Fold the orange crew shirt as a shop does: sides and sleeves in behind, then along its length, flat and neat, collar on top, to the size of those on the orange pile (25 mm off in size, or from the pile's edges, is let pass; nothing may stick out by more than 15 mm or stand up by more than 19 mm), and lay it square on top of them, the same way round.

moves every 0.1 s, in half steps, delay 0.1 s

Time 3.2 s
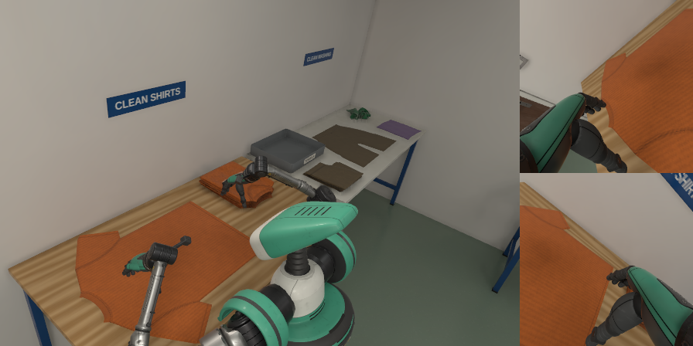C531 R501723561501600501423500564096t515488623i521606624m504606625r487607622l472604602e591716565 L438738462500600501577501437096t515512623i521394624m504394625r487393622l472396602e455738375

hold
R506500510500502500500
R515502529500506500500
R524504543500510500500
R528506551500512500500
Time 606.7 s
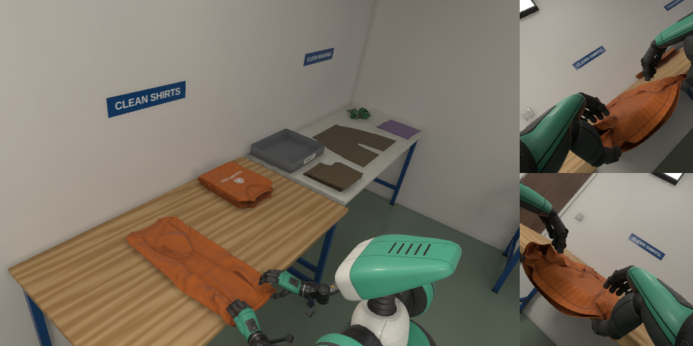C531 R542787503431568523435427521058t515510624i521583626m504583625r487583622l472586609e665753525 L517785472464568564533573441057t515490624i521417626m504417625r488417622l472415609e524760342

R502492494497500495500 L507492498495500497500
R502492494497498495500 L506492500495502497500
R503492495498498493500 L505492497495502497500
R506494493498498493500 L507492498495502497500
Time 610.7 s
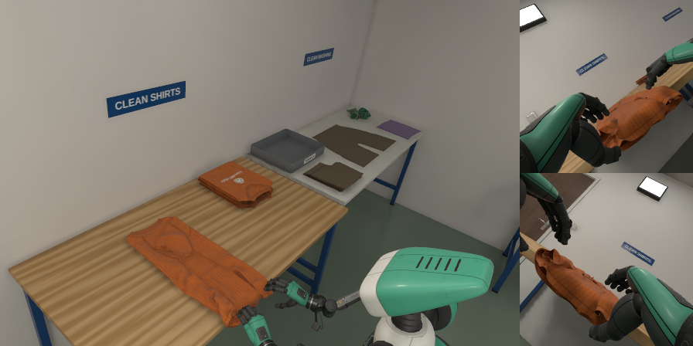C531 R548791497422557527446418518078t515500624i521593626m504593625r487594622l473591608e675760511 L525781464463564568530577444057t515490624i521417626m504417625r488417622l472415609e537760333

R486504515504500509500 L482500512505498503500
R484502514504502507500 L482500512505498503500
R486502515502502507500 L484500512506500502500
R486500515502500507500e485504502 L482498514504500501500
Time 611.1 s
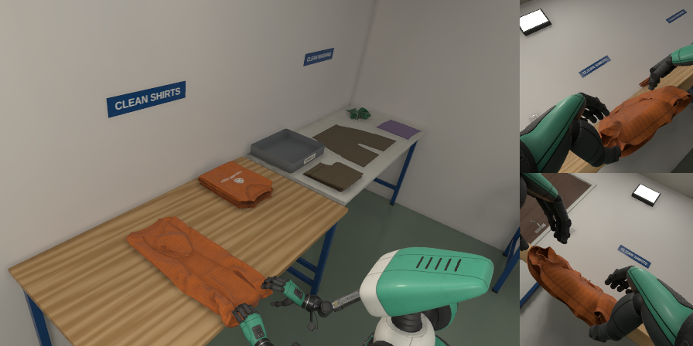C531 R544792500419552528451415517078t515500624i521593626m504593625r487594622l473591608e672762510 L521781467462560570529580447057t515490624i521417626m504417625r488417622l472415609e537762334

R486498515502500507500e485502502 L482500514503500503500e496504514
R484500514502502507500e484504500 L482502514503500503500e496504514
R486498513 L484502512504500501500
R492500508501500502500 L490500508
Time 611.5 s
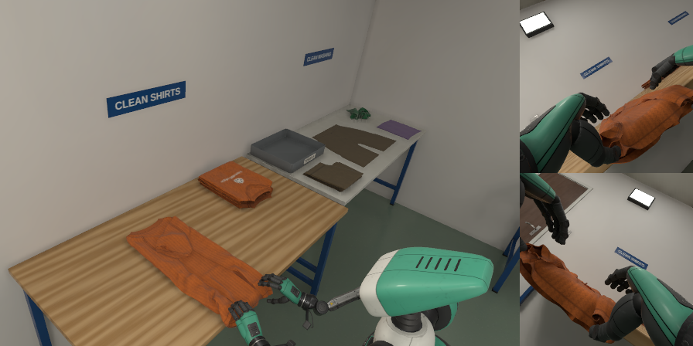C531 R541792503417548529455412516078t515500624i521593626m504593625r487594622l473591608e669763510 L518782470461558572528581449057t515490624i521417626m504417625r488417622l472415609e537763337

hold
R500500500
hold
hold
R495500505 L498502501t500494501i500505500m500505500r500505500l500505500
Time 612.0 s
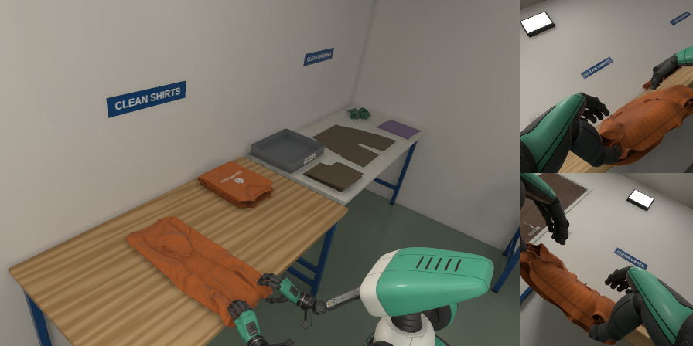C531 R540792503417547529456412515078t515500624i521593626m504593625r487594622l473591608e668764510 L517781470461557572528582450057t515490624i521417626m504417625r488417622l472415609e537764338

R491502510 L493506502
R489500512 L491508504t500497500i500501500m500501500
R489500510 L491506504t501488498i500505499m500503499
R492500508 L492502506t500498500i500503500m500501500
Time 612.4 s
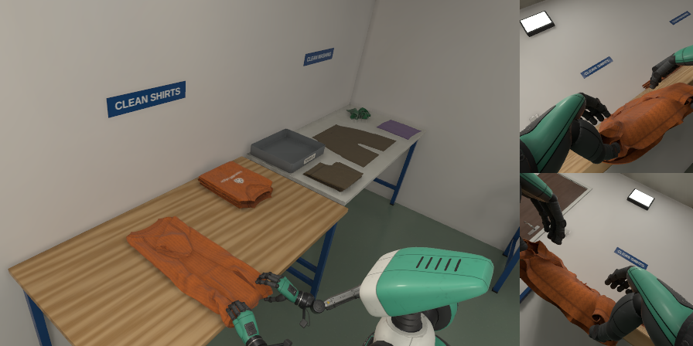C531 R538792505417547529456412515078t515500624i521593626m504593625r487594622l473591608e667764510 L515783471461558572528582450049t515484624i521421626m504420625r488421622l472419609e537765338

R492500506 L492500506t500492499i500506499m500504499
R492498506 L492500506t499505500i500498500m500500501
R492496506 L492500506t500505500
R494496507 L492500506
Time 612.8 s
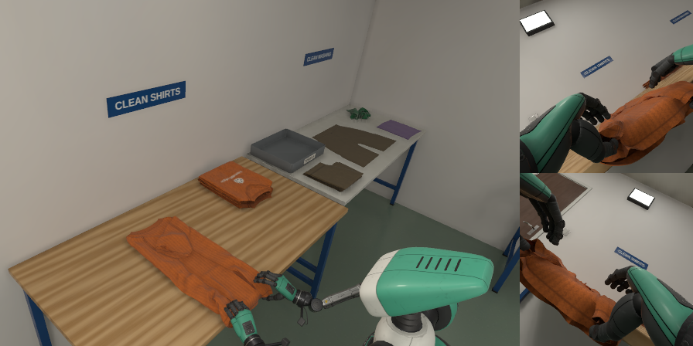C531 R537792506417547529456412515078t515500624i521593626m504593625r487594622l473591608e666764510 L514783472461558572528582450041t515480624i521425625m504423625r488421622l472420609e537765340

R495496505 L493498504
R497494503 L493498504m500500499
R500492500 L493496504
R502488499 L494496507
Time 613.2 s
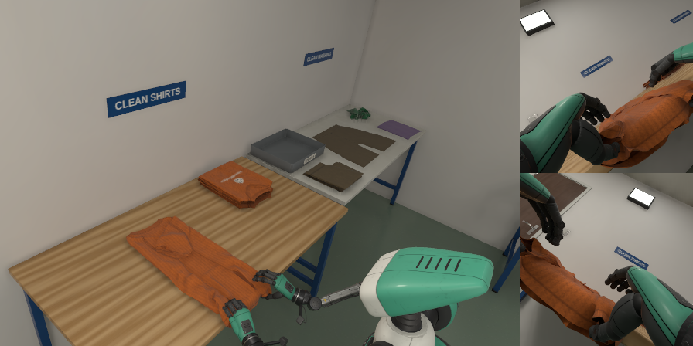C531 R536791507417547529456412515078t515500624i521593626m504593625r487594622l473591608e665764510 L512783473461558572528582450047t515484624i521423625m504422625r488421622l472420609e537765341

R502488499 L495496505
R501486498 L495498505
R501486498 L495498503
R502486499 L495496503
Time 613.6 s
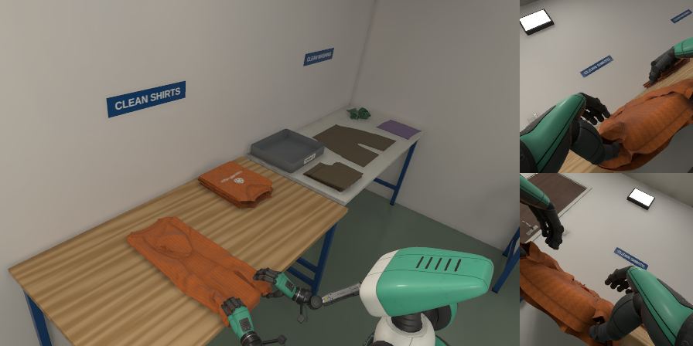C531 R536789507417547529456412515078t515500624i521593626m504593625r487594622l473591608e665763510 L511782474461558572528582450047t515484624i521423625m504422625r488421622l472420609e536766342

R502488499498500499500 L495496503
R503486497 L497496503
R503486497499500498500 L497496503
R503486497499500496500 L498496501
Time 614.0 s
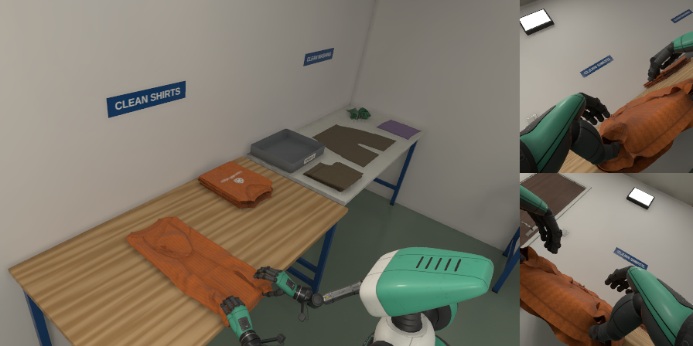C531 R537786507417548529455412516078t515500624i521593626m504593625r487594622l473591608e666762511 L510782475461558572528582450047t515484624i521423625m504422625r488421622l472420609e536766342

R503488497499500496500 L498496501
R501490496
R501496498
hold
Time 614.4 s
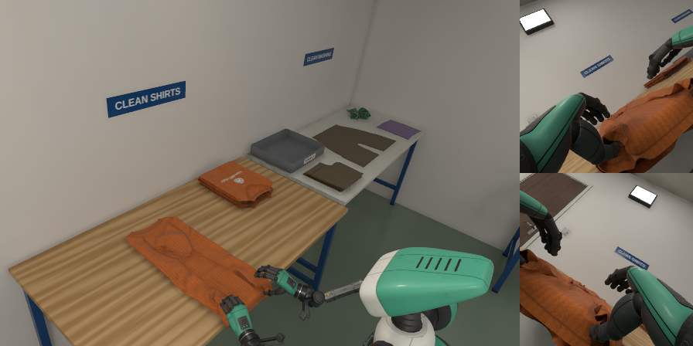C531 R537784506418550529453413516078t515500624i521593626m504593625r487594622l473591608e667761511 L510781475461558572528582450047t515484624i521423625m504422625r488421622l472420609e536765343

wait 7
R504498499t500507500i500496500m500495500r500496500l499495501 Lt500499500r500504500l500504500
R507496498t500512500i500490500m500489500r500490500l499489501 L501498498t500492499i500504500m500502500r500506500l500506500
R509494496t500513500i500489500m500488500r500489500 L500496500t500498500i500502500r500502500l500502500
R509496496t500505500i500489500m500490500r500489500 L498494499t500493500i500503500r500503500l500503500
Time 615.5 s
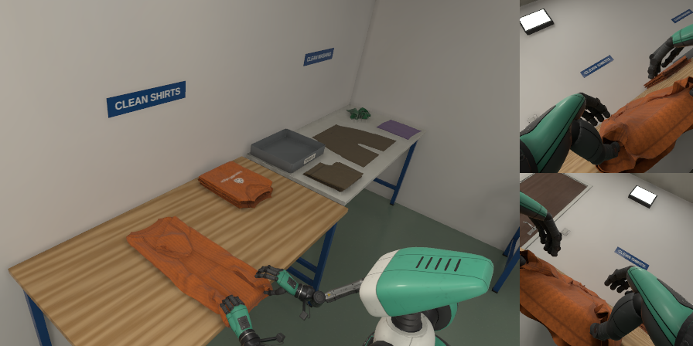C531 R538784506418550529453413516067t515506624i521589626m504588625r487590622l473584611e668761511 L510781475461558572528582450044t515482624i521423625m504423625r488425622l472423609e536765343

R507498498t500504500i500496500m500495500r500495500l500500499 L498494501t501485498i500508499m500505500r500503500l500503500
R504498499t500499500i501500500m500499500r500495500l500499500 L498496501t500502500i500499500m500501500r500499500l500498500
Rt500508500i500497500m500498500r500494500l500497500 L497498503i500497501r500497500
R499498502t500501500i500498500m500499500r500499500l500501500 L495500505t499510501
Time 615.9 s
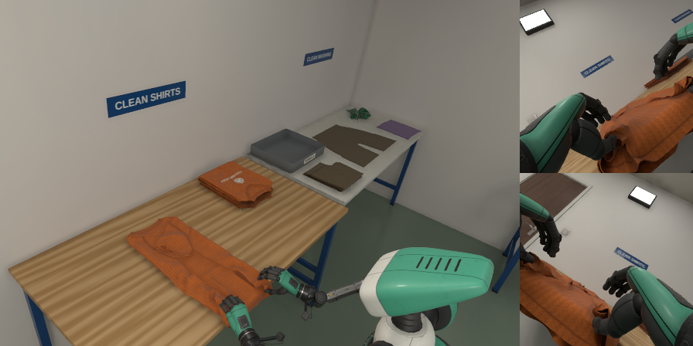C531 R539783505418550529453413516051t515513624i521580626m504579625r487580622l472580609e669761512 L509780476461558572528582450029t516472623i521429625m504427625r488428622l472425609e535765343

R497500503t500506500i500496500m500498500r500497500l500498500 L495500505i500499500
R497500505t500499500i500499500m500499500r500502500l500502500 L495498505
R495500505 L497498505
R495500505i500501500 L497498505
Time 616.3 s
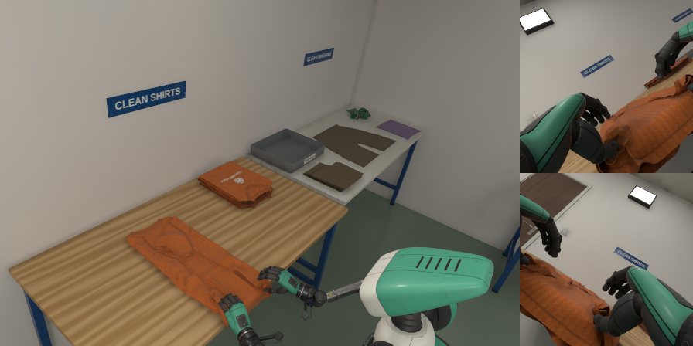C531 R539784506418550529453413516044t515518624i521577626m504577625r487576622l472578610e669761512 L508780476461558572528582449041t515482624i521425625m504425625r488424622l472422609e535765344

R492498506m500501500 L497500505
R492498508 L495500505
R492498508 L495500505
R492498506 L495500505
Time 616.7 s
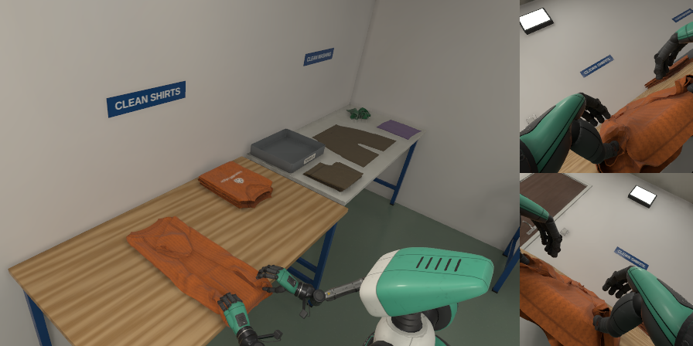C531 R537783507418550529453413516047t515516624i521578626m504578625r487578622l472580610e668761512 L508781478461558572528582450041t515482624i521425625m504425625r488424622l472422609e535766345

R495498505
hold
hold
hold
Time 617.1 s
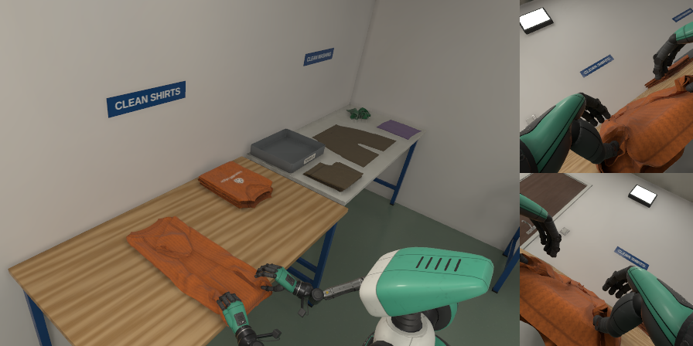C531 R536783508418550529453413516047t515516624i521578626m504578625r487578622l472580610e667761512 L507781478461558572528582450041t515482624i521425625m504425625r488424622l472422609e535766346

R498502499496500491500t500502500i500498500m500499500r500495500l500496500 L497498503491498496500
R496502501492500481500t501510499i500494499m500497499r500494500l500494500 L495500505480498489500
R496500501491500477500t500503500i500498500m500499500r500497500l500497500 L494498507475498485500
R496500501491500477500t501510498i500494499m500496499r500496500l501496500e491472518 L497502505473498485500
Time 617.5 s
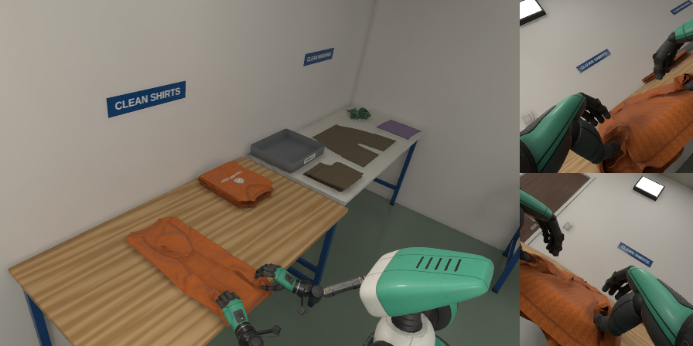C531 R535784508422557527446418519039t515521624i521574625m504576625r487573622l472576610e666760512 L506781479463565566532576443042t515482624i521425625m504425625r488424622l472422609e532763347

R493500502491500477500t499497500i500502500m500499500r500503500l501502500 L497502505472496487500
R493498502491500477500i500502500 L495502505473496485500
R494498500491500477500t499494501m500501501 L495502505473498485500
R494500500492500475500 L495502505473498485500
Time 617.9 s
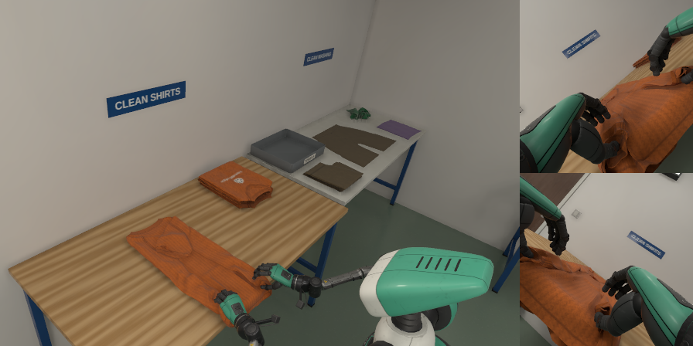C531 R535785509433570524434429523040t515520624i521575625m504575625r487575622l473577610e664755516 L506782480470580552540560431042t515482624i521425625m504425625r488424622l472422609e525754351

R491500502490500475500 L497502505473498485500e477460531
R491500502490498475500 L497502505473498483500
R493500502490498475500 L497502505473496483500
R494500500490500475500 L497506505473496483500
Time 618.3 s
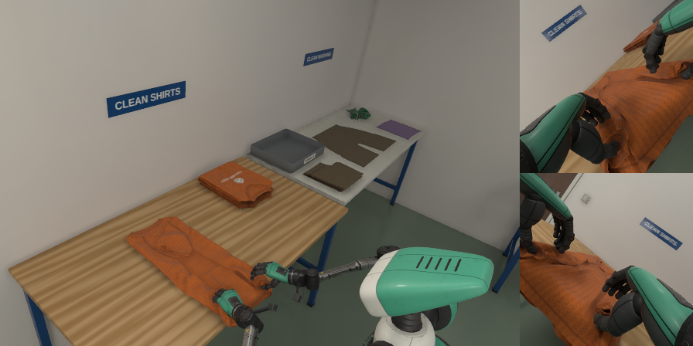C531 R533786509446582519423443527042t515518624i521575625m504575625r487576622l473577610e660748519 L505784480479591536547541422042t515482624i521425625m504425625r488424622l472422609e521746356

R494502500490500475500 L496504507475496485500
R494502500490500475500 L496504507475498485500
R493502502491500473500 L497504505475498483500
R494502500490500475500e467466508 L497504503477498484500
